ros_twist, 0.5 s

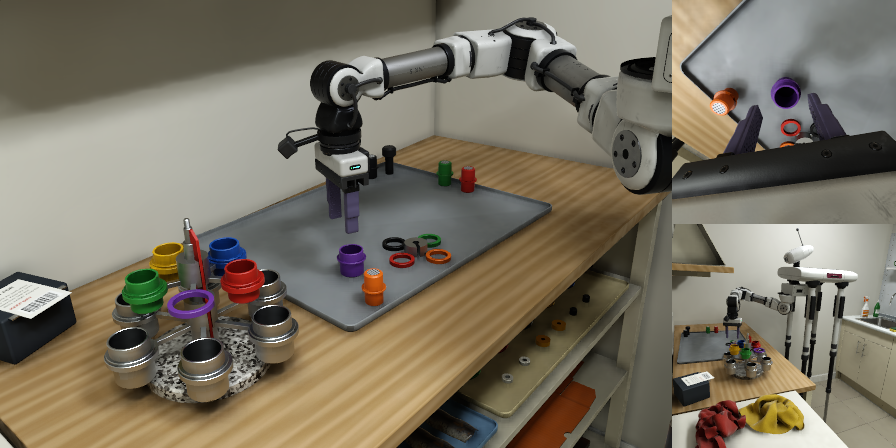R 676 146 110, 0 0 -100, 91 -40 0, 57. Base. Camera 9 853 541, 63 -65 -41, -73 -68 -5

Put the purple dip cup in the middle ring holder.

twist: {linear: {x: -0.002, y: -0.015, z: -0.030}, angular: {x: 0.00, y: 0.00, z: 0.00}}
gripper: {position: 0.057}
cmd_vel: {linear: {x: 0.000, y: 0.000}, angular: {z: 0.000}}
